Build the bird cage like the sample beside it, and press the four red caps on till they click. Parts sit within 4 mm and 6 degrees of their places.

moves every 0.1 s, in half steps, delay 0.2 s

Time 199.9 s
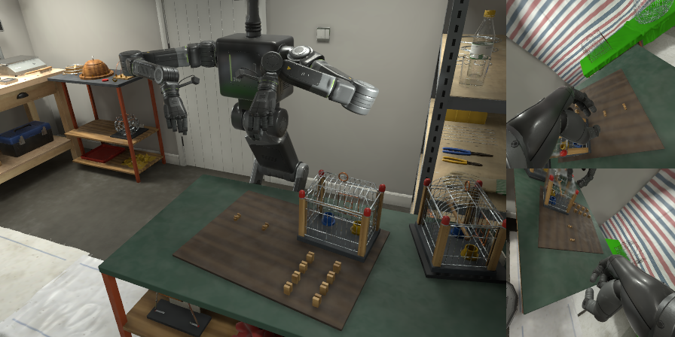C528 R427631576500600500535500406004t517533606i518561608m506543574r490540566l478539559e366582658 L497616532500600500533500594025t515473624i524433625m506433625r490459566l479461559e579594549

hold
hold
hold
hold
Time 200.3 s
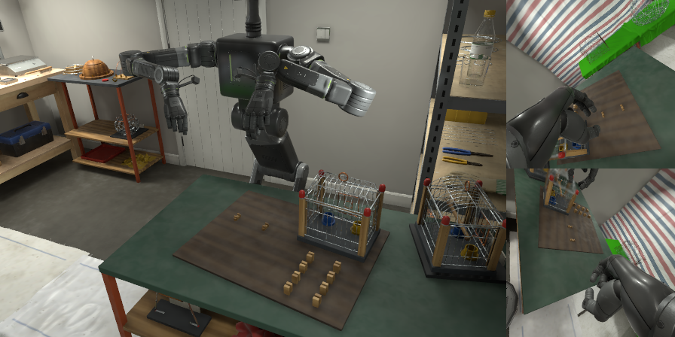C528 R427631576500600500535500406004t517533606i518561608m506543574r490540566l478539559e366582658 L494616534500600500535500594025t515473624i524433625m506433625r490459566l479461559e577595548

hold
L501498502
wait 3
L502498504
hold
hold
L501498502
hold
hold
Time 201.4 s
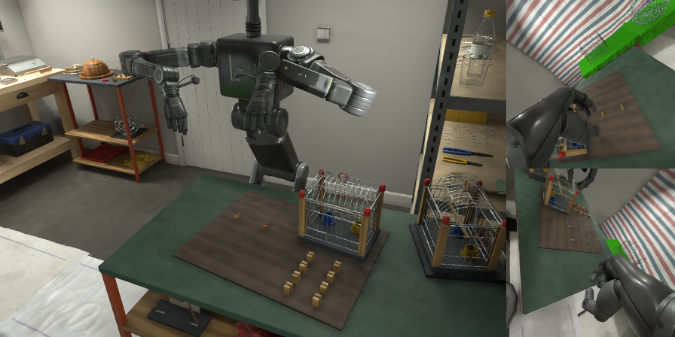C528 R427631576500600500535500406004t517533606i518561608m506543574r490540566l478539559e366582658 L494616534500600500535500594025t515473624i524433625m506433625r490459566l479461559e577595548

hold
hold
hold
hold
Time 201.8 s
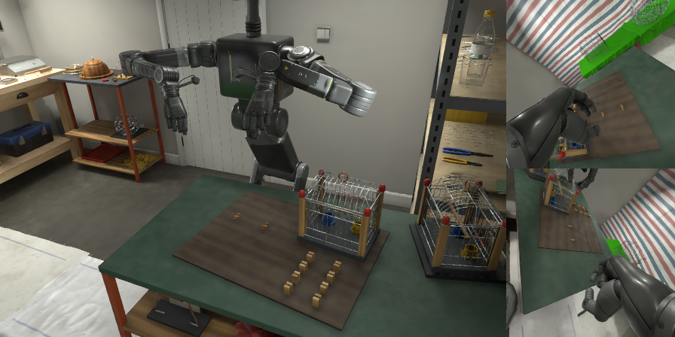C528 R427631576500600500535500406004t517533606i518561608m506543574r490540566l478539559e366582658 L494616533500600500535500594025t515473624i524433625m506433625r490459566l479461559e577595548

hold
hold
hold
hold
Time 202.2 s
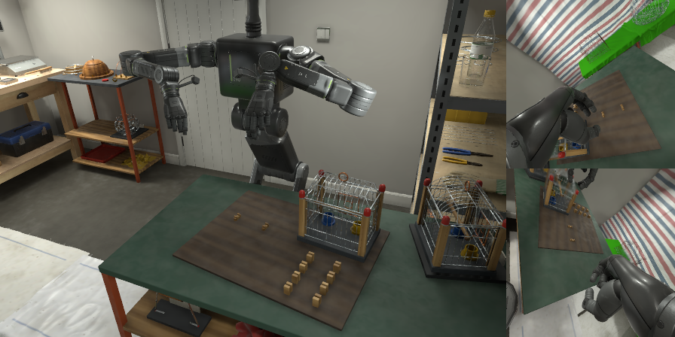C528 R427631576500600500535500406004t517533606i518561608m506543574r490540566l478539559e366582658 L494616533500600500535500594025t515473624i524433625m506433625r490459566l479461559e577595548

done
